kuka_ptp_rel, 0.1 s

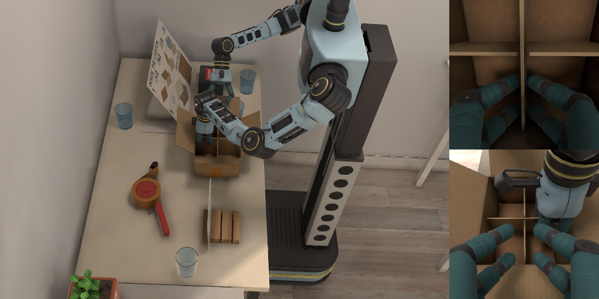R joints 9 40 -33 110 75 -68 30, 382 -78 209, -1 69 -72, 100 1 0, 20, tips 19 -18 131, 19 18 131, -19 18 131, -19 -18 131. L joints 40 10 -70 72 42 -80 -34, 433 7 97, 0 -4 -100, 0 100 -4, 5, tips 19 10 131, 19 -11 131, -19 -11 131, -19 11 131. Torso joints 858. Base. Camera 411 1319 1609, -3 -64 -77, -100 -2 6

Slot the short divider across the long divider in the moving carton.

R: GRIP(19.9)
L: GRIP(14.1)
L: SET_thumb({thumb_x 0.0, thumb_y -1.0, thumb_z -0.2})
L: SET_middle({middle_x 0.0, middle_y 1.6, middle_z -0.2})
L: SET_ring({ring_x 0.0, ring_y -1.3, ring_z -0.2})
